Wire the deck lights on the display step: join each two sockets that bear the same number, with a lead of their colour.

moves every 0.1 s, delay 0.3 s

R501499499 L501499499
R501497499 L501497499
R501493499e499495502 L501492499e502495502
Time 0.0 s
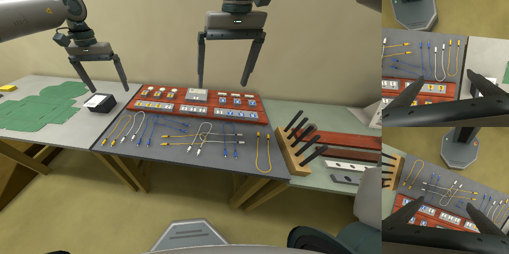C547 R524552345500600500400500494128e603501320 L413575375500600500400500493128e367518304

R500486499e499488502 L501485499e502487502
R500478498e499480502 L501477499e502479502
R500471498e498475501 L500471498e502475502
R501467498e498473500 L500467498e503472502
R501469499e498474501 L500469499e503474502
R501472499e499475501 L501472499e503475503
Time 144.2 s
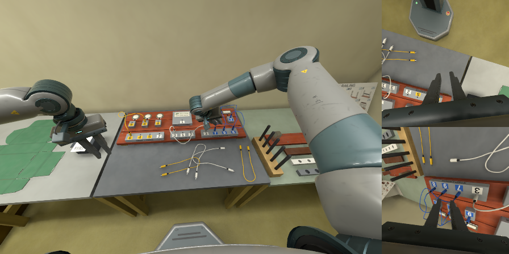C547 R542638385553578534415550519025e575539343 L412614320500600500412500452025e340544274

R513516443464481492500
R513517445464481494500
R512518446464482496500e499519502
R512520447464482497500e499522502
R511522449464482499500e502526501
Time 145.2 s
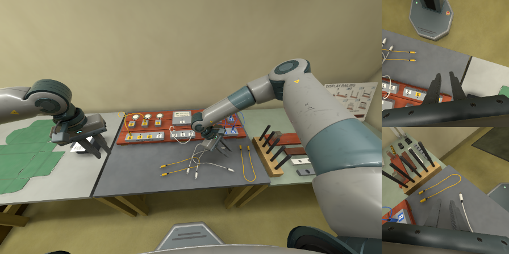C547 R551650342564576488442538428025e577549344 L412613320500600500412500452025e340544274

R503512486488495503500
hold
R502502497
hold
hold
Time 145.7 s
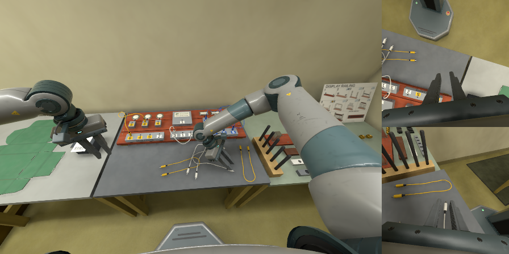C547 R554660328564571470456502410025e578560343 L412614320500600500412500452025e340544274

hold
R501506499
R501512499501500499500
R501518499
R501518499
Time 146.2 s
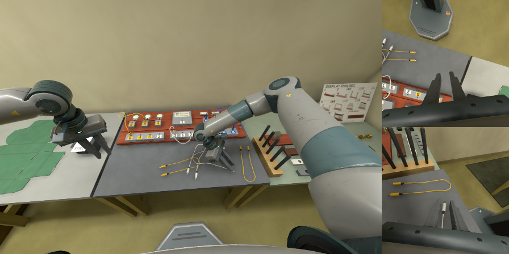C547 R554661327563571469456500410025e578561343 L412614320500600500412500452025e340544274

R501515499
R501511499
R501506500
R501503500
hold
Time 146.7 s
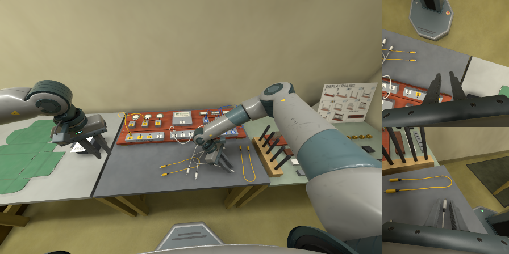C547 R554668327564570469456501410025e576566343 L412614320500600500412500452025e340544274

R501500499500500500474
hold
hold
hold
hold
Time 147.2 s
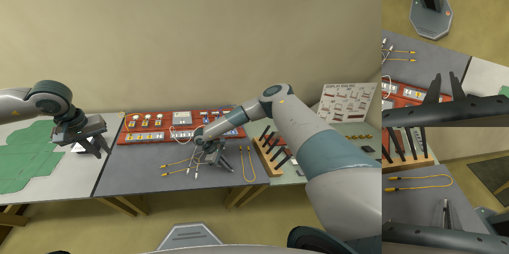C547 R554669327564570470457501410010e576567343 L412614320500600500412500452025e340544274

hold
R495490500501501501500
R488478503501503503500
R476461507503507506500
R465450511505512509500e504462502
R455443513506515510500
R449441515507517511500
R447441514506518512500
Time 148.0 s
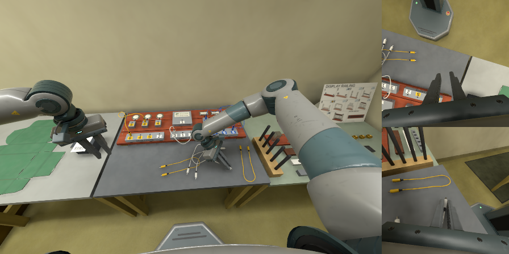C547 R549661329560574468452501412010e577563343 L412614320500600500412500452025e340544274

R448440513506518512500
R454436510505518512500e505463496
R462430506504518511500e511459493
R470425501503519511500e518457490
R476422496502519511500e523459487
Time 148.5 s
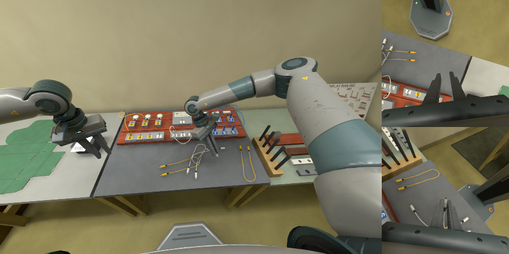C547 R528637335539585464432500426010e578546343 L412614320500600500412500452025e340544274

R481421493502519512500e527460484
R485420491501519512500e529462482
R489419490501519511500e531463479
R491419489500519511500e530465478
R493419488499519511500e530467476
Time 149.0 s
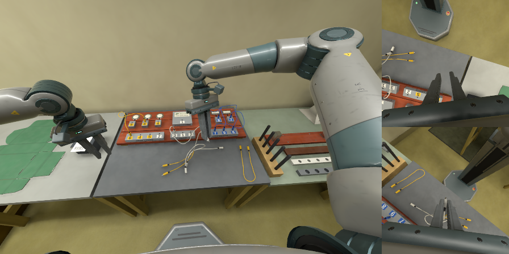C547 R516605335514591461416490447010e585528339 L412614320500600500412500452025e340544274

R494419487498519511500e529469475
R496419487498519511500e529472474
R498421486497518511500e527475474
R499429487497516510500e523479476
R500439488497514509500e519483479
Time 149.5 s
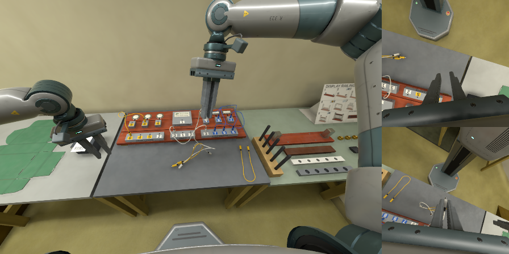C547 R511572331488592461407476472010e598512329 L411614320500600500412500452025e340544274

R500453491497511507500e513488485
R500466493498508505500
R500481495
R500491497
hold
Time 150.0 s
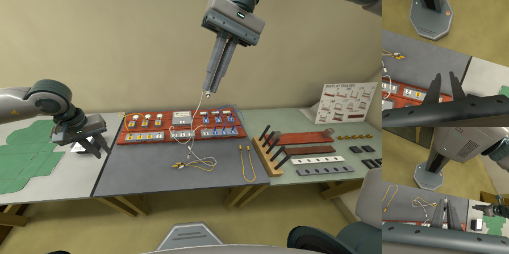C547 R511545327468587463407464493010e608503319 L411613320500600500412500452025e340544274

hold
hold
hold
hold
hold
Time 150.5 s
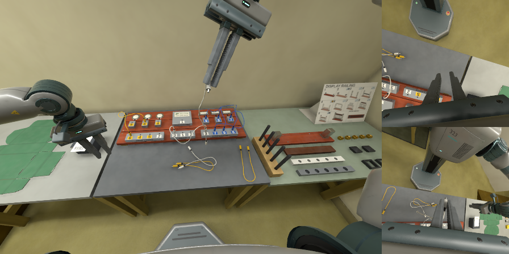C547 R510542326466587463408462496010e609502317 L411614320500600500412500452025e340544274

hold
hold
hold
hold
hold
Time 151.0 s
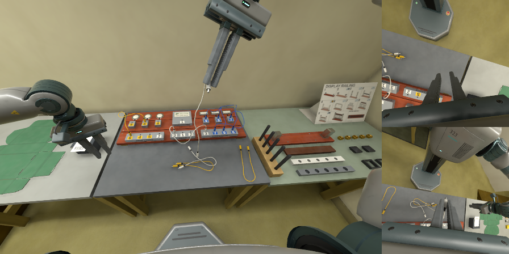C547 R510542326466587463408462496010e609502317 L411614320500600500412500452025e340544274

hold
hold
hold
hold
hold
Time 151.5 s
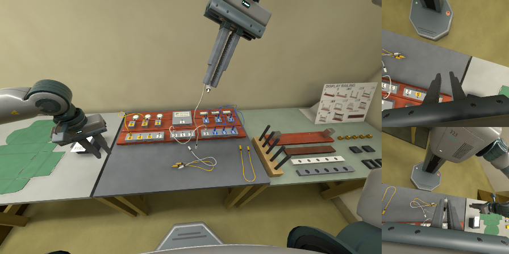C547 R510542326466587463408462496010e609502317 L411614320500600500412500452025e340544274

hold
hold
hold
hold
hold
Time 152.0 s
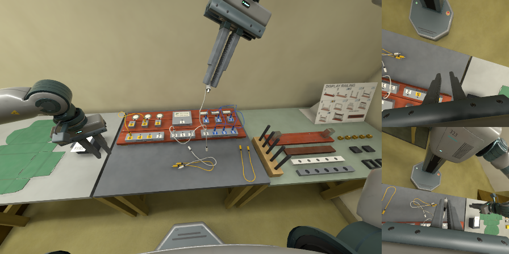C547 R510542326466587463408462496010e609502317 L411614320500600500412500452025e340544274

hold
hold
hold
hold
hold
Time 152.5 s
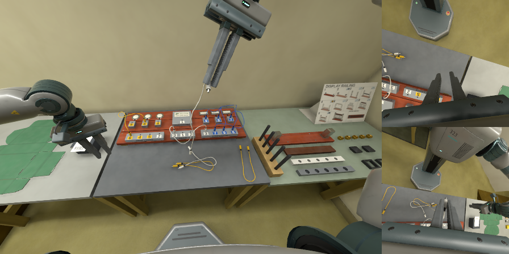C547 R510542326466587463408462496010e609502317 L411614320500600500412500452025e340544274

hold
hold
hold
hold
hold
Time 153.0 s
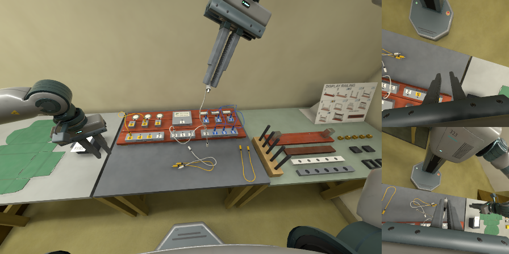C547 R510542326466587463408462496010e609502317 L411614320500600500412500452025e340544274

hold
hold
hold
hold
hold
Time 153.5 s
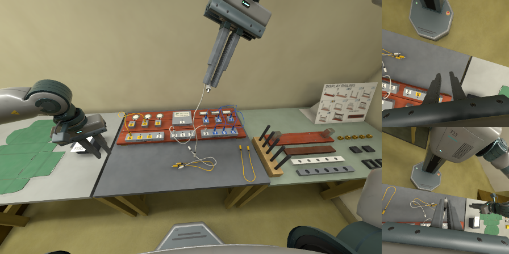C547 R510542326466587463408462496010e609502317 L411614320500600500412500452025e340544274

hold
hold
hold
hold
hold
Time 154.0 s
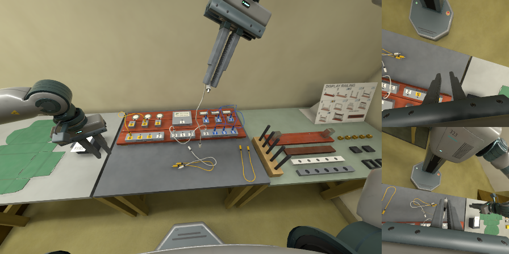C547 R510542326466587463408462496010e609502317 L411614320500600500412500452025e340544274

hold
hold
hold
hold
hold
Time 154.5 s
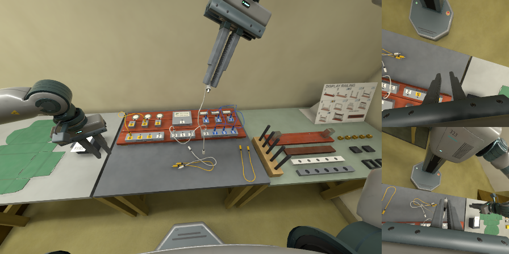C547 R510542326466587463408462496010e609502317 L411614320500600500412500452025e340544274

hold
hold
hold
hold
hold
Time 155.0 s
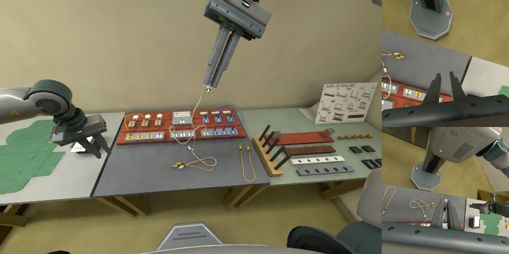C547 R510542326466587463408462496010e609502317 L411614320500600500412500452025e340544274

hold
hold
hold
hold
hold
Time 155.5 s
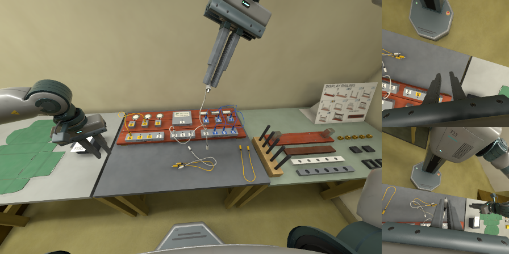C547 R510542326466587463408462496010e609502317 L411614320500600500412500452025e340544274

hold
hold
hold
hold
hold
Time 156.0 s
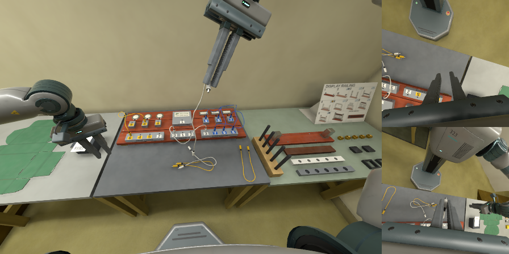C547 R510542326466587463408462496010e609502317 L411614320500600500412500452025e340544274

hold
hold
hold
hold
hold
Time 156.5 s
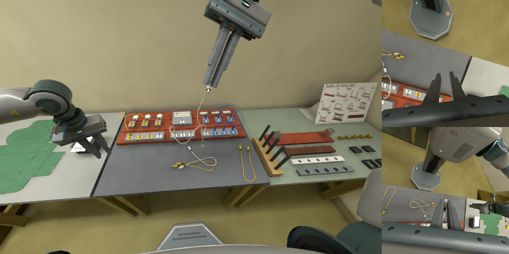C547 R510542326466587463408462496010e609502317 L411614320500600500412500452025e340544274

hold
hold
hold
hold
hold
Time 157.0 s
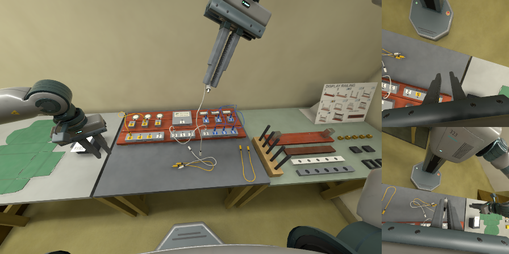C547 R510542326466587463408462496010e609502317 L411614320500600500412500452025e340544274

hold
hold
hold
hold
hold
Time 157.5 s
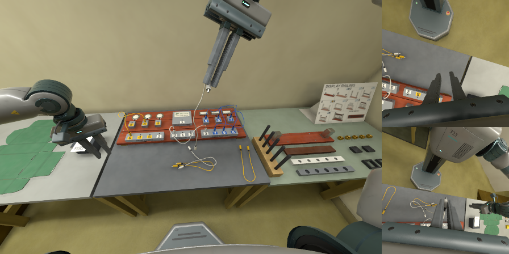C547 R510542326466587463408462496010e609502317 L411614320500600500412500452025e340544274

hold
hold
hold
hold
hold
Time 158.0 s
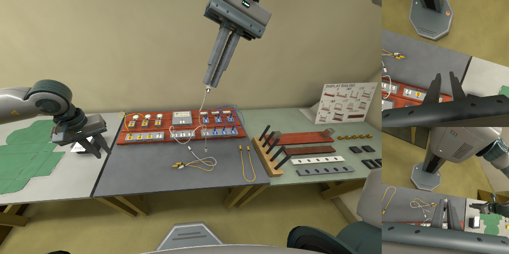C547 R510542326466587463408462496010e609502317 L411614320500600500412500452025e340544274

hold
hold
hold
hold
hold
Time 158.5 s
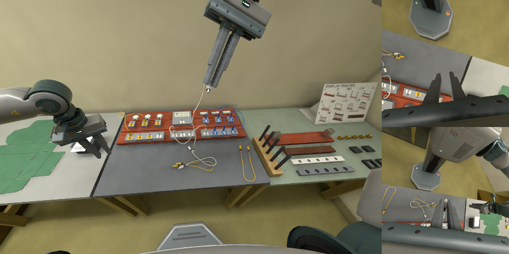C547 R510542326466587463408462496010e609502317 L411614320500600500412500452025e340544274

R511501495502500500500
R521504491505501500500
R533517488509501500500
R539532487512501500500e543515476
R531552493515501500500e538520481
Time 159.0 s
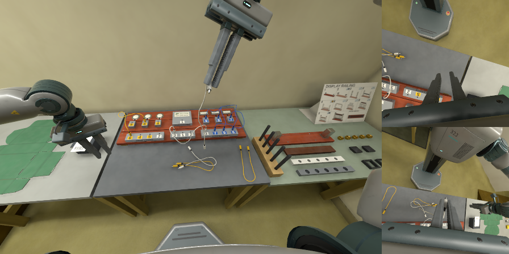C547 R512542326466587464407462495010e610502316 L412614320500600500412500452025e340544274

R515565502516501500500e526521491
R497572510517501499500e509520504
R484572515517501499500e496516513
R475569519517501499500e484512521
R469565522517501499500e474510527
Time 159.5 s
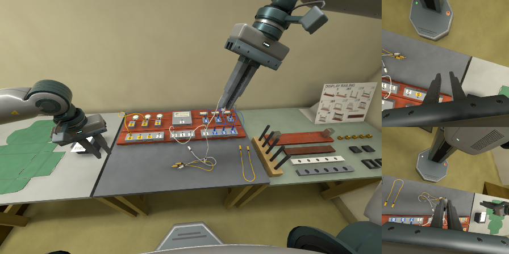C547 R522560324466592482407464490010e624508309 L411614320500600501412500452025e339544274

R465562526517501499500e464510533
R461559529518501499500e455509536
R456554534518501499500e447509538
R453550536518501499500
R450546539518501498500
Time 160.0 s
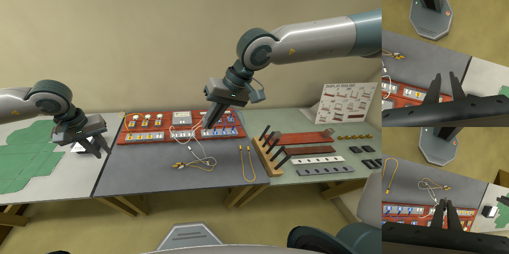C547 R511589333468595505406469483010e618513317 L411614320500600500412500452025e340544274

R448543540518501498500
R446540542518502498500
R446538543518502498500
R445537543518502498500e426529523
R446537543518502497500e427534519
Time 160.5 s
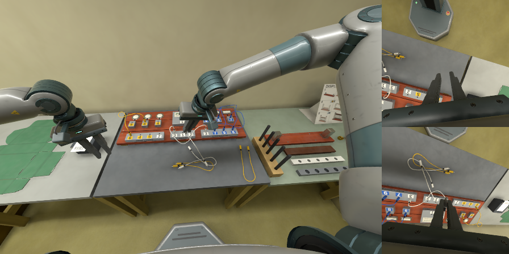C547 R492610349472592528405478478010e594518333 L411614320500600500412500452025e340544274

R446539542518502497500e426537514
R448542541518502497500
R451545539518502497500
R455546537517502497500
R462543531515502497500
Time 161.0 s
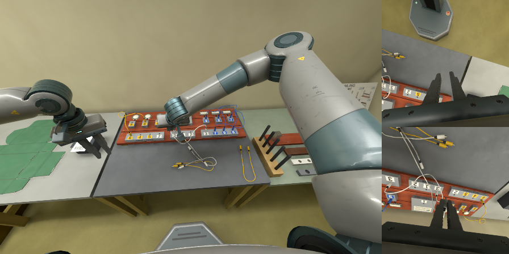C547 R469627367477584549404488475010e564531343 L412614320500600500412500452025e340544274

R469538524513502497500
R479531517510501498500
R486522511508501499500
R494513507
R498505503
